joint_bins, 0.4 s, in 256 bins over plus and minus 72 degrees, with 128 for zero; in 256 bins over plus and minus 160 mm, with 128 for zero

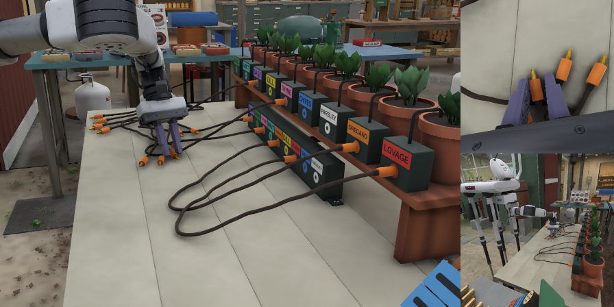R joints 36 103 -106 120 -99 97 156, 663 40 20, 14 -48 -87, -96 -28 0, 20. Torso joints 586. Base. Camera 545 -944 388, 24 90 -36, 97 -26 0

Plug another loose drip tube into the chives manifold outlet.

129 127 129 128 129 126 126 47 128 128 128 128
